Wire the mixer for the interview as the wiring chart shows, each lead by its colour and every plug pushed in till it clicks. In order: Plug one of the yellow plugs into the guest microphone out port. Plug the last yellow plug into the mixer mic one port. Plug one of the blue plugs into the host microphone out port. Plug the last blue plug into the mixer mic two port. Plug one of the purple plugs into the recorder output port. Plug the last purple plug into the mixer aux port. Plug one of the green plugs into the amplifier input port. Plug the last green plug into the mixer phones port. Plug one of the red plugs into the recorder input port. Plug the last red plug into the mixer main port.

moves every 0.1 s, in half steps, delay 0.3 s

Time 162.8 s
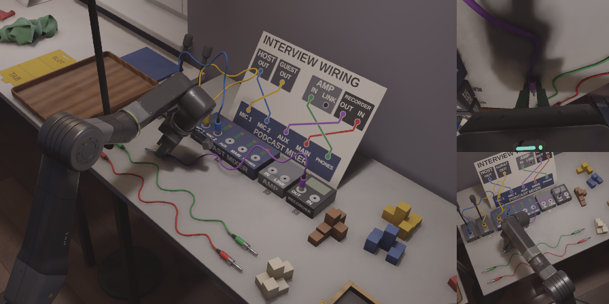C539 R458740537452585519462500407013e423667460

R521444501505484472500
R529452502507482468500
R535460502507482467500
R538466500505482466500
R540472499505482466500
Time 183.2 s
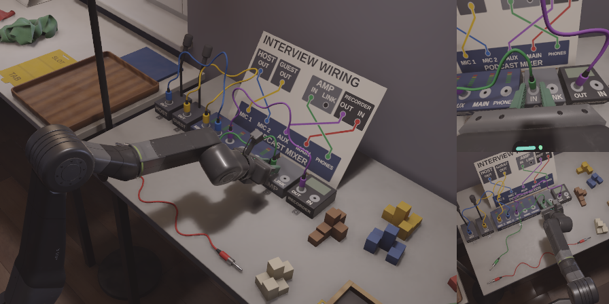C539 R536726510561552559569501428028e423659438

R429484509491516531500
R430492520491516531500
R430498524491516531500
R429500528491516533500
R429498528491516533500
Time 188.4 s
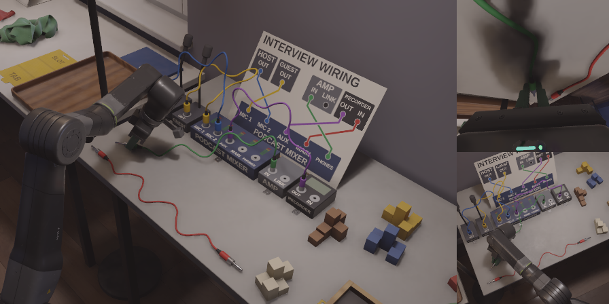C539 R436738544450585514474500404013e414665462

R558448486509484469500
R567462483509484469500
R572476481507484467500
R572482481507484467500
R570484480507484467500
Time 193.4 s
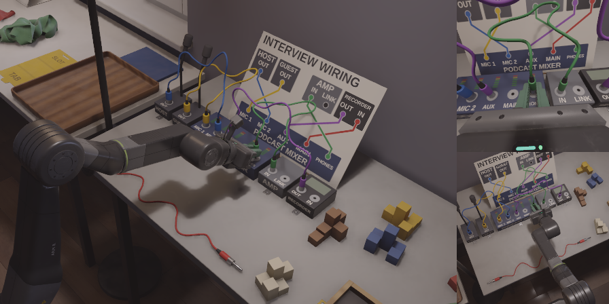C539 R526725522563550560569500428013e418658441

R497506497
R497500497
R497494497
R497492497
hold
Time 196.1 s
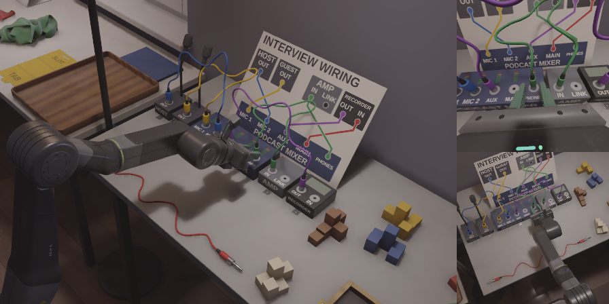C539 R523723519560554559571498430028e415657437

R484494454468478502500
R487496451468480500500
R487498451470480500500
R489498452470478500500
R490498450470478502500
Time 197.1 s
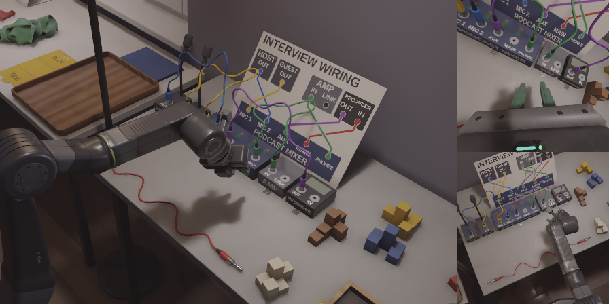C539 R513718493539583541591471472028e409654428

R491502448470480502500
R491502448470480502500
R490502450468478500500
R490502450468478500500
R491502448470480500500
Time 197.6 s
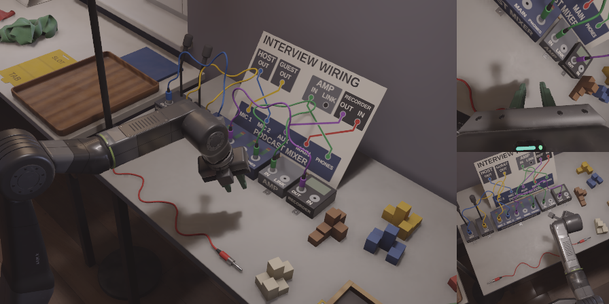C539 R511718479532592522594467500028e409653427

R491502448470480500500
R490500450468478500500
R490502450468478500500
R491504448470480500500
R493506447470480502500
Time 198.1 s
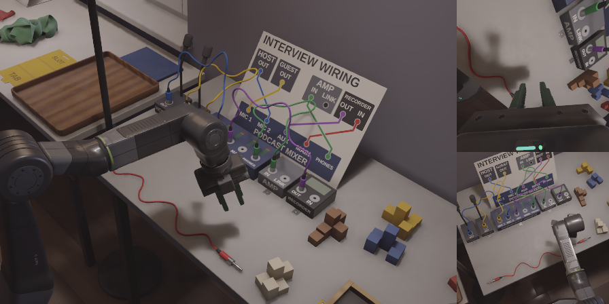C539 R508719465529596501592472529028e408653426

R492508449468480502500
R494512451468478500500
R494516456470478500500
R495520465475482500500
R495520477477484498500
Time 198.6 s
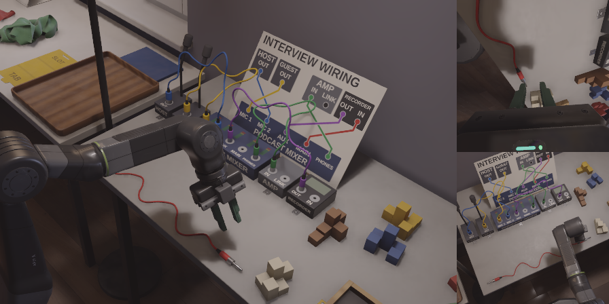C539 R506721450530593479583485553028e406653425

R498520489483488500500
R499518496491494501500
hold
R498502499498500499500
hold
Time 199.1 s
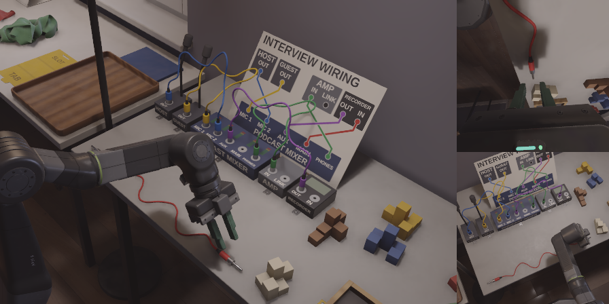C539 R505726442535587464573499568028e405653425

hold
R500510500
R500522500
R500536500501500498500
R500542500
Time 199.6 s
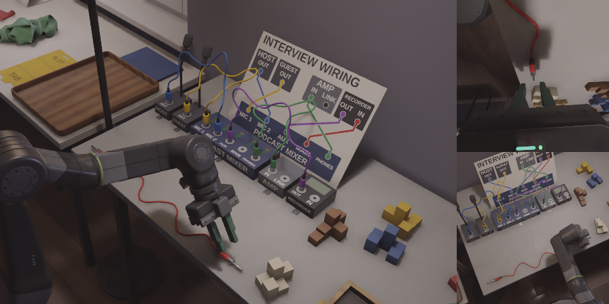C539 R505728442535586462572501569028e406653425

R500538500
R500528500
R498518499
R500510500
hold
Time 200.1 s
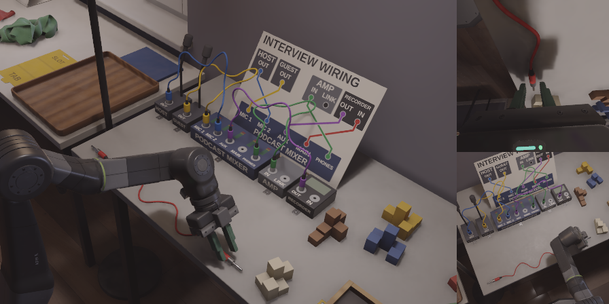C539 R506737442536586463572500569028e408653427

R498500499
R498500499500500500472
hold
hold
hold
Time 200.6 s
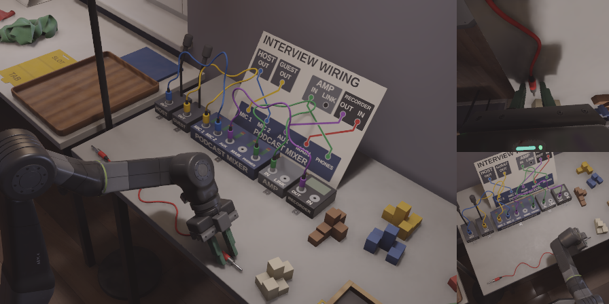C539 R506740442536586463572500569028e409654427

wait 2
R497486501503500499500
R499470502504502499500
R505456504511508499500
R511446510519514500500
R517446519525518500500
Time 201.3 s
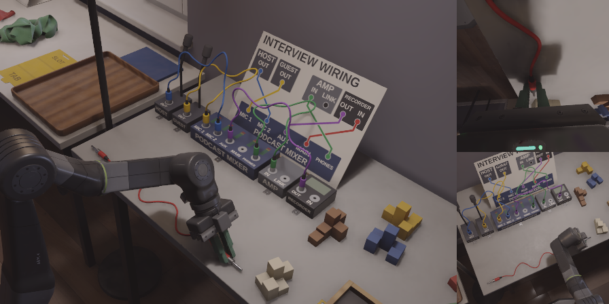C539 R506739442536586463572499569013e409653427

R522454522530520500500
R529464527530522500500
R534470531530522500500
R536476531530522500500
R535480533530520498500
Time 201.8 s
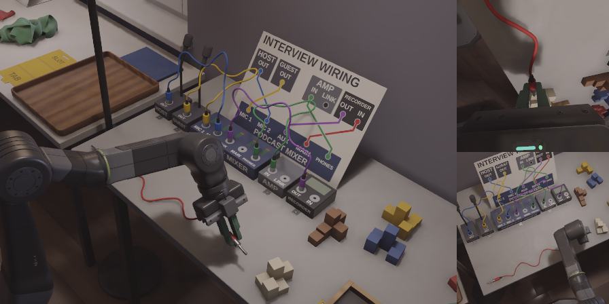C539 R509726446532592476581487557013e408653425

R535484533530520498500
R538488532530522498500
R538488530530522498500
R536488530532520500500
R534488529532520500500
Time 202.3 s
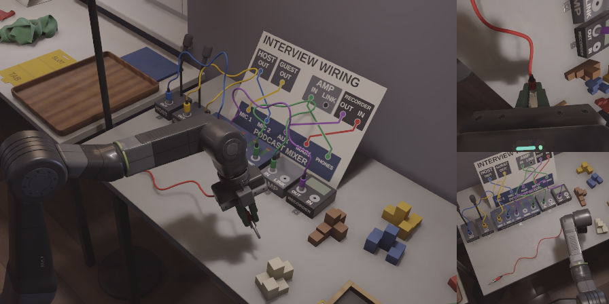C539 R519720455529596496590474534013e415655428

R534488529530522498500
R534488529530522498500
R535488527530520498500
R536488525530520498500
R534488524530520500500
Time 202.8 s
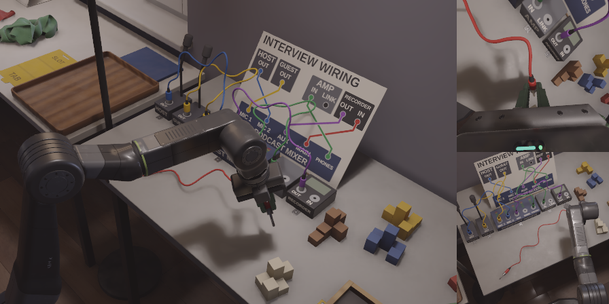C539 R530717463532593518594467505013e422657429

R532488524530522500500
R533490522532522498500
R532490524532520498500
R534490524530520498500
R534492524530522498500
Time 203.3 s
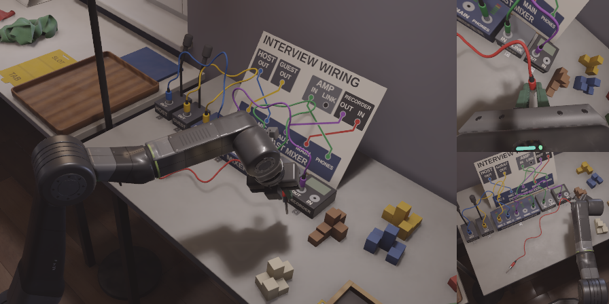C539 R540715471538585536592469477013e427659429

R533496522530522500500
R531498521530522500500
R531500521530522498500
R529502519530520498500
R528506518530520498500
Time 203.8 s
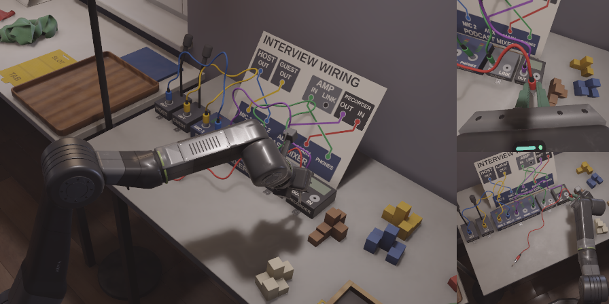C539 R550713477547572551584479451013e431660429

R524510517528518499500
R521512514523516500500
R516512510515510499500
R509512510507506498500
R504508506
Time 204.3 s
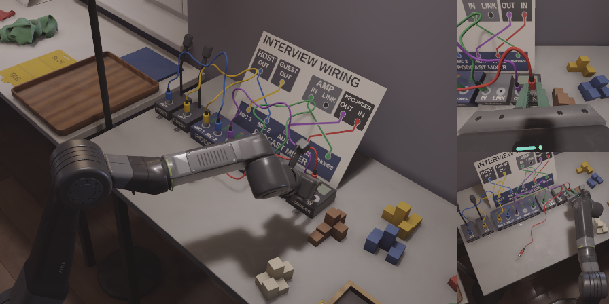C539 R559715483559556558573495431013e434662430

hold
hold
R497496501
hold
hold
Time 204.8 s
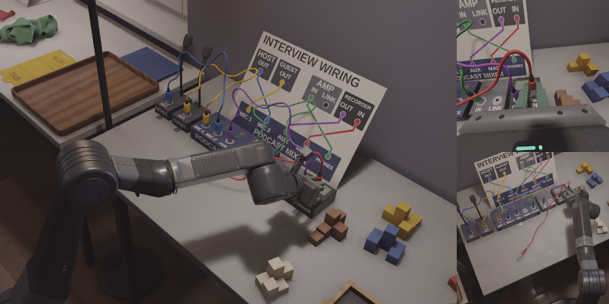C539 R562718485563551559568500427013e436663431

hold
hold
hold
R498506499
R498514499
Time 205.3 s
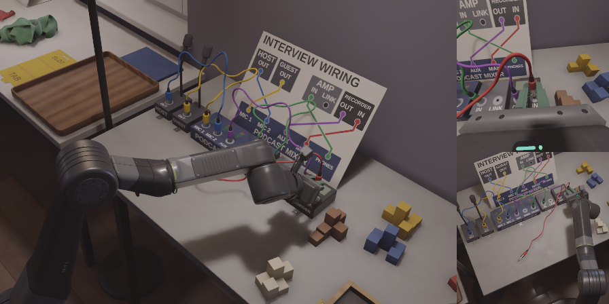C539 R562718485562552559569500427013e436663431

R498518499
R498516499
R498508499
hold
hold
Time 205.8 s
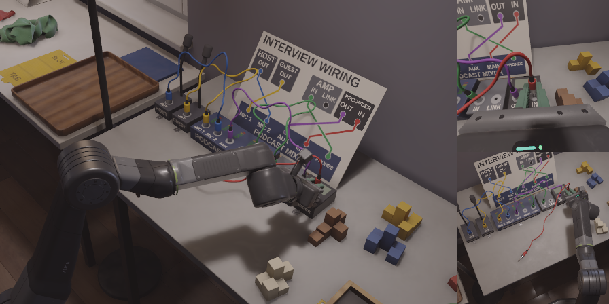C539 R562721485562552559569500427013e437663432

R496510499
R496522499
R498528499499500502500
R498532499
R498534499
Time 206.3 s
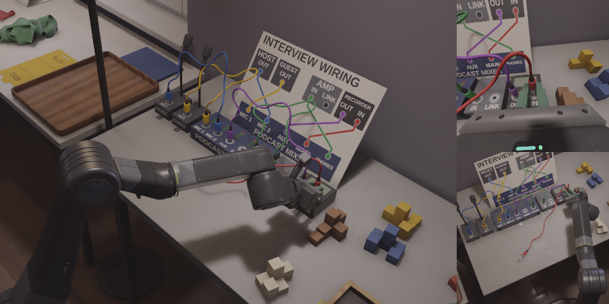C539 R562723485563551559569500427013e438664432

R498542499
R498538499
R498522499
R498514499
R498506499
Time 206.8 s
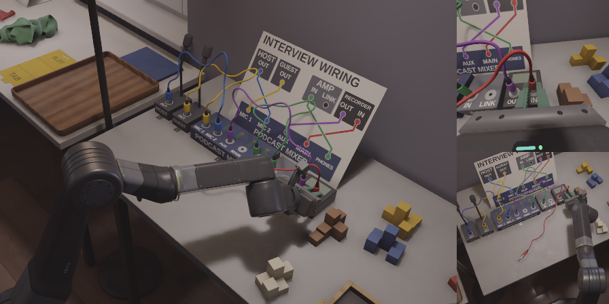C539 R562728485563550559568500427014e439664432

R498500499
R496494499
hold
R496492499
hold
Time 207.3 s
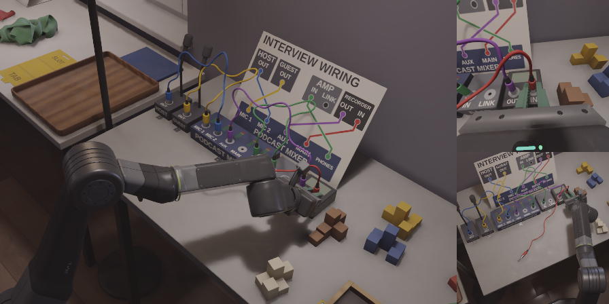C539 R562728485563551559569500427013e439665432

hold
R498496499
hold
hold
hold
R498498499
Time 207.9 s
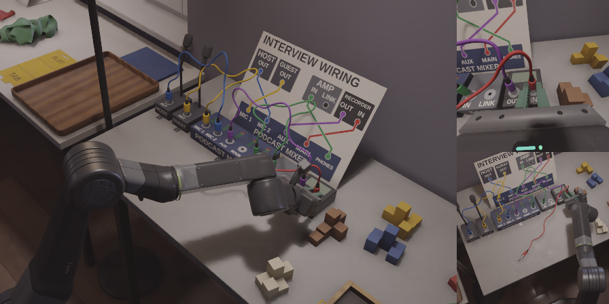C539 R562728485562552559569500427013e439664432

hold
hold
hold
R498498499500500500515
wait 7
R489488494
R479478486
R463468479500504506500
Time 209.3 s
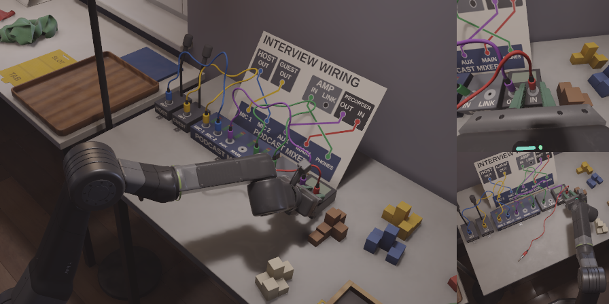C539 R562728485562552559569500427028e439665432

R447464477497508514500
R436470488495512521500
R434482502495514528500
R434492513493516532500
R432496519493518532500
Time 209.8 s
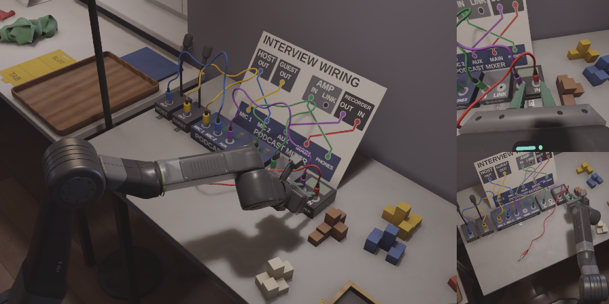C539 R553721481561557556565504424028e431660429

R431498523493518532500
R433498523493516532500
R433498523493516532500
R431498523493516532500
R430498524493516532500
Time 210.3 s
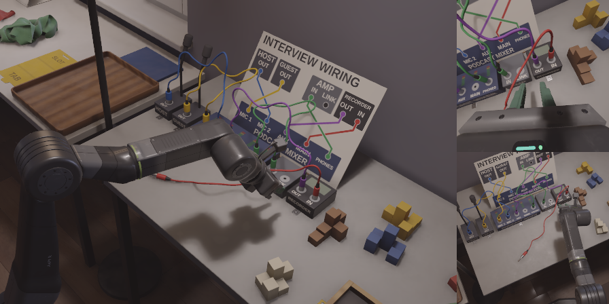C539 R534720485549576543549517415028e420657430

R430498524493516532500
R431500523493516532500
R431500523494516530500
R428500524494516530500
R428500524495516532500
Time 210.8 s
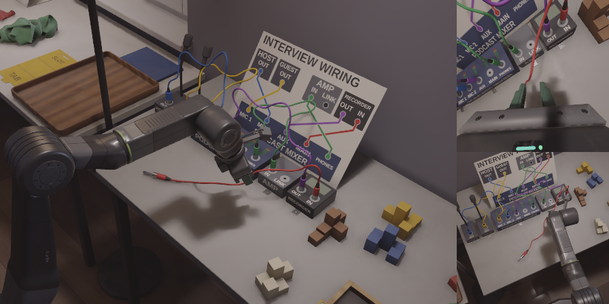C539 R515720492529590531529523407028e416656432

R431500523495516532500
R430500524493516532500
R428500524493516532500
R430502524495516532500
R430502524495516532500
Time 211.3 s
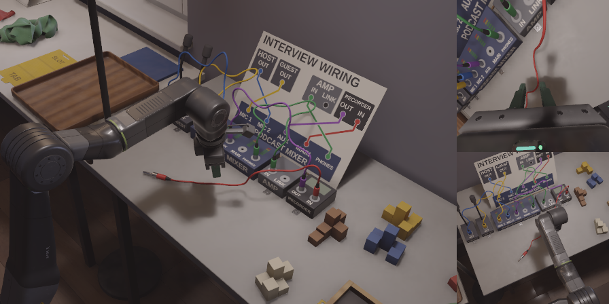C539 R496720498507597523507522403028e414656435

R430502524495516534500
R429502526495516532500
R428504526493516532500
R428506524493516532500
R433512523495516532500
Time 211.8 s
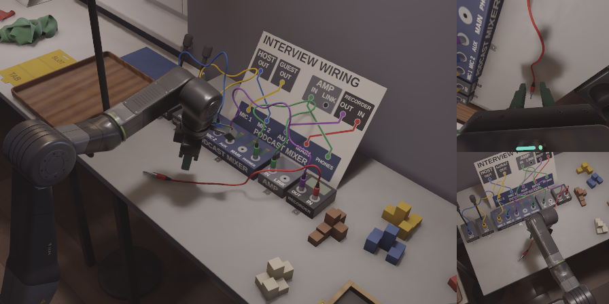C539 R477720505480596518485515402028e414657439

R447520518496514528500
R464526513496512524500
R478524507497508516500
R491518501499504508500
R498510499501502504500
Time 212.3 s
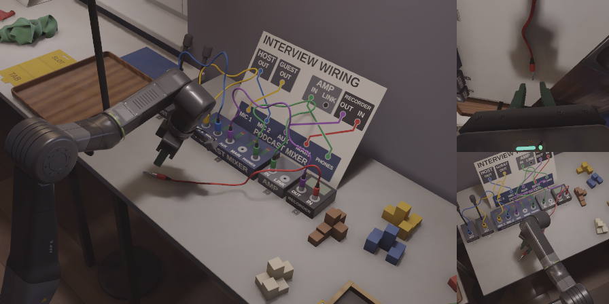C539 R460724512457589518468503405028e414658442

hold
hold
hold
R501508498
R501522498
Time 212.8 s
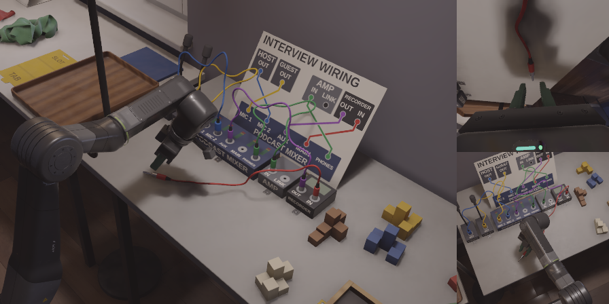C539 R459728513452586518465500406028e416659443

R501534498
R501540498501502498500
R500536500
R498528499500500500500
R498518499
R500510500
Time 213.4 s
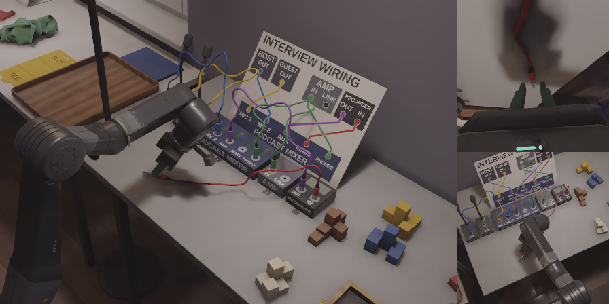C539 R459735512452586518465500406028e417659445

hold
R499500497
R499498497500500500472
hold
hold
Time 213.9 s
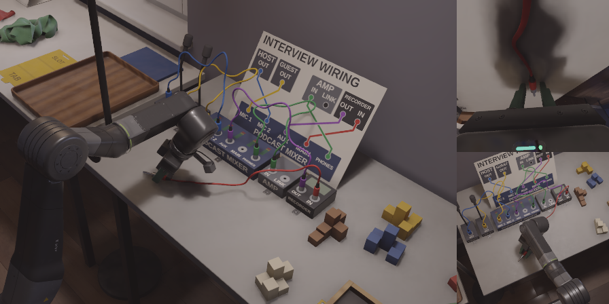C539 R459740513452586518465500406028e418660446

hold
hold
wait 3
R498486499501500498500
R500470500501498496500
R506452502502494488500
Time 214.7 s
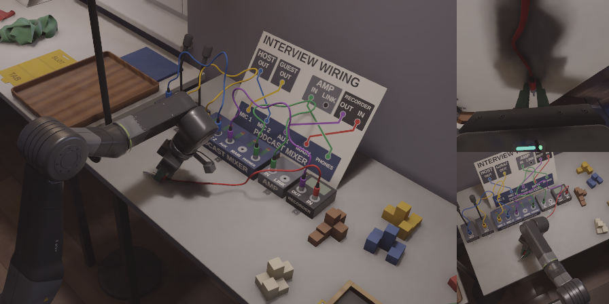C539 R459740513452586518465500406013e418660446

R513440505505488479500
R523440508505484472500
R533450509507484468500
R540460512507482467500
R545468511507482467500
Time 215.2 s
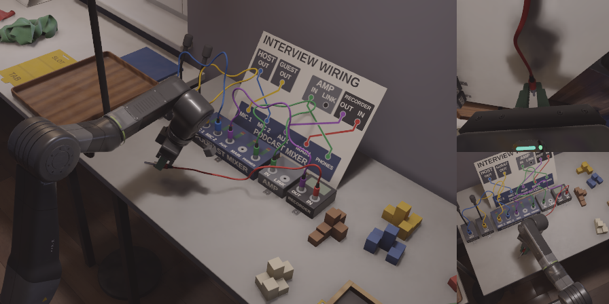C539 R461729513461591518471506404013e415658443

R549476513507482467500
R549480513507482467500
R547484512507484467500
R545486511507484467500
R545486511507482467500
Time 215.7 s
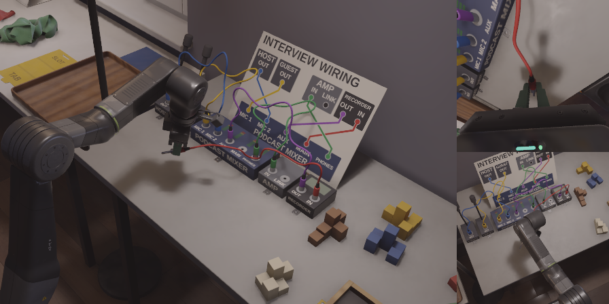C539 R474720517488597519492518402013e413657443

R545484509507482467500
R544484509507482467500
R541486510507482467500
R541486510507484467500
R542488508507484467500
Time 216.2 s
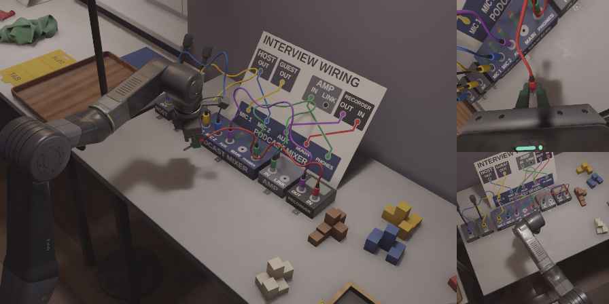C539 R487716520514596526515524404013e411657442

R540488507507482467500
R538488507507482467500
R540488507507482467500
R542490508507482467500
R541494510507484467500
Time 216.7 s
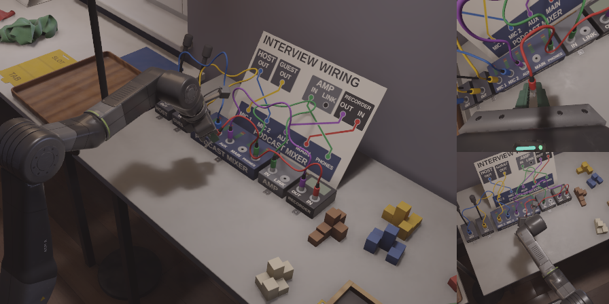C539 R498713523538585536539521410013e409656439

R539498509507484467500
R537504511507482467500
R534506512507482467500
R527510514508484471500
R520514515507486475500
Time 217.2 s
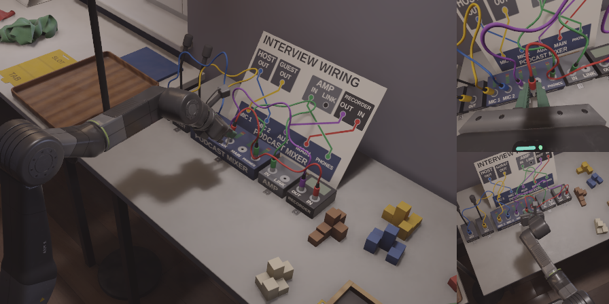C539 R510712526555568549558511420013e409655438

R516516514504492482500
R513514511503496491500
R507508505501498496500
hold
R498498499
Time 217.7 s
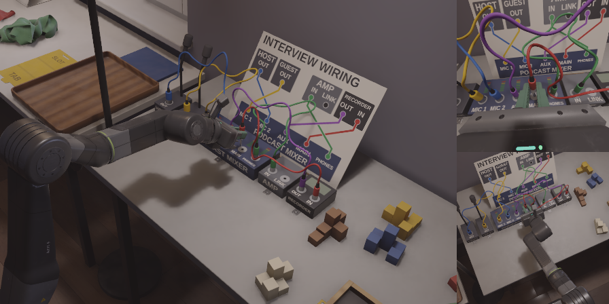C539 R516716530562552559569500428013e412657440

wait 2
R500506500
R500512500
R501516498
R499516497
R498510499
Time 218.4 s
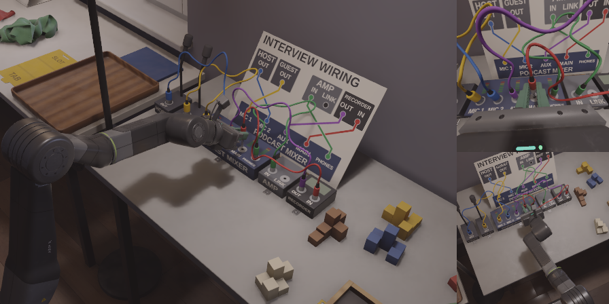C539 R517717531562551560569500428013e413657441

R498504499
hold
hold
R499510497
R497520497
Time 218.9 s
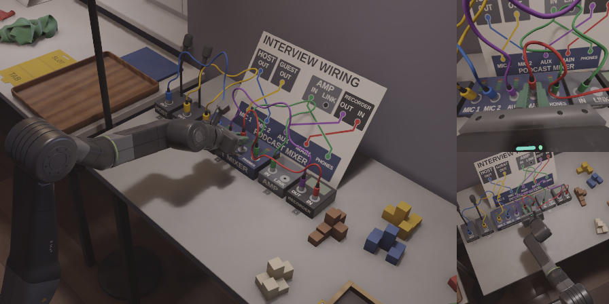C539 R517721531562551560569500428013e414658442

R499526497499500502500
R498534499
R499534497
R498540499
R498536499
hold
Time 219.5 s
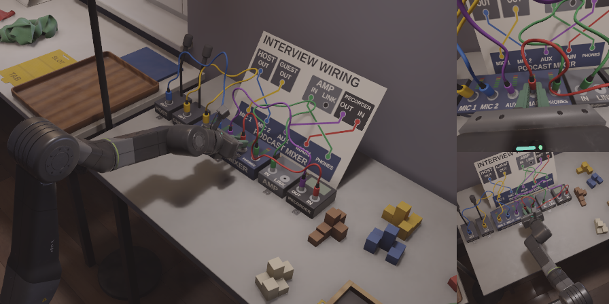C539 R517724531562550560570500428013e415658443

R499514497
R499506497
R496498499
R496494499
R496492499
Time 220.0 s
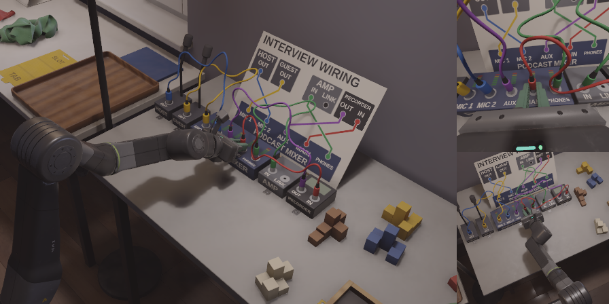C539 R517727531562550561570500428013e416659444

hold
hold
R499498497
hold
hold
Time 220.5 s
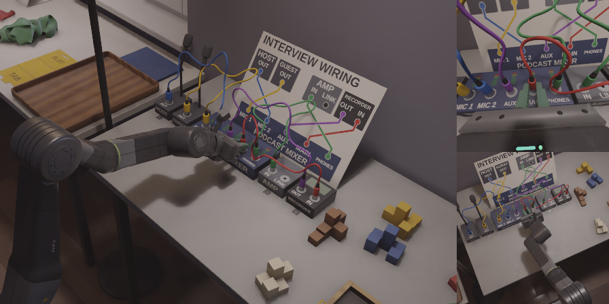C539 R517726531562552559569500428013e416659444

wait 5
R498498499500500500515
hold
hold
hold
R497496497
R491486490
R481474481497500501500
R466462469491502507500
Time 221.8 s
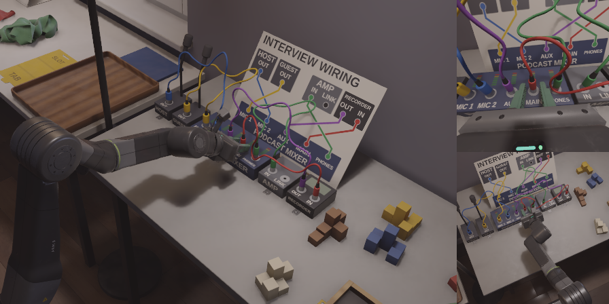C539 R517726531562552560569500428028e416659444

R456456463487502514500
R453458465480500521500
R454464469474500527532
R450464472473500529500
R448462473473500529500
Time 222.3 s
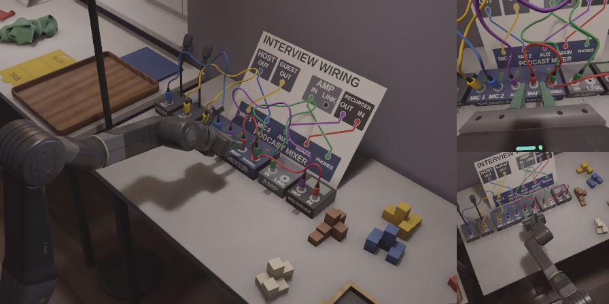C539 R511719525559558556569500427028e409655437

R448460473471500528500
R452462475473500529540
R455466478476500526540
R460470482480500521540
R471478486485500514521
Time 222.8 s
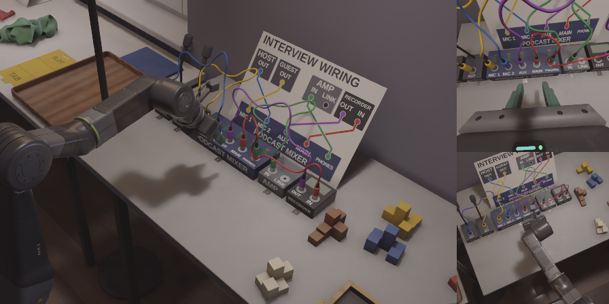C539 R497709518541583539569500428050e405654433

R481486489490500509500
R490492492
R497496497
hold
hold
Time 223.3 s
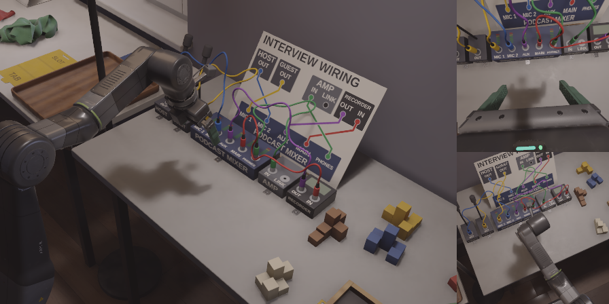C539 R487702513526593525569500428110e406654435

hold
hold
R500500500
hold
R501500498
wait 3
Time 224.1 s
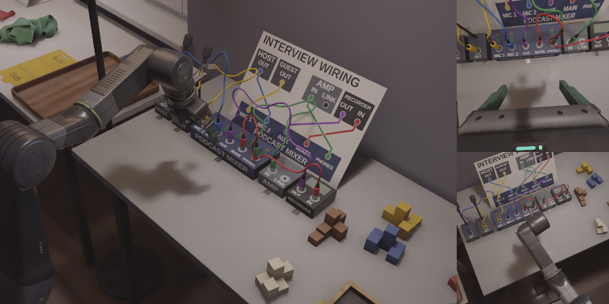C539 R487701513525594524569500428110e406654435

hold
hold
hold
hold
hold
